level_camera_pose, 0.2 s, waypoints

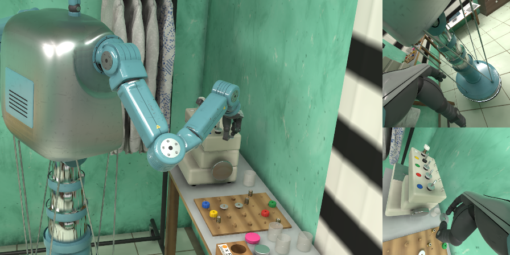R 182 761 1693, 1 100 0, 50 0 87, 12, tips 17 28 107, 17 64 108, 7 45 63. L -458 923 1982, -7 100 6, -62 -9 78, 96, tips 15 12 123, 21 -106 124, 4 -106 125. Base. Camera 1752, 3 40 92, 100 -6 0
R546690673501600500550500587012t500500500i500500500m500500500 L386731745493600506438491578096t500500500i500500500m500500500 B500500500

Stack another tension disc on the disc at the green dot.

R542684685500600501547499588000t501504498i501494497
